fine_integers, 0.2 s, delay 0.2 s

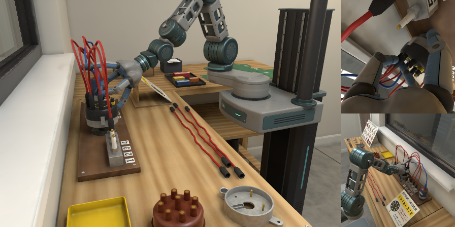R 656 -3 1003, 88 16 -44, -22 97 -8, 7, tips 0 -11 156, 98 0 155, 0 16 158, -102 0 154. Base. Camera 755 963 1283, -32 -88 -36, -94 34 -2
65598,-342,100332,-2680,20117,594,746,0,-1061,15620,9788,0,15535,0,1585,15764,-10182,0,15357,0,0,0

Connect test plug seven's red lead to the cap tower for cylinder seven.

65589,-228,100255,-2702,20183,614,1653,0,-1976,15726,11888,0,14222,0,1898,15715,-12158,0,14035,11,1,4
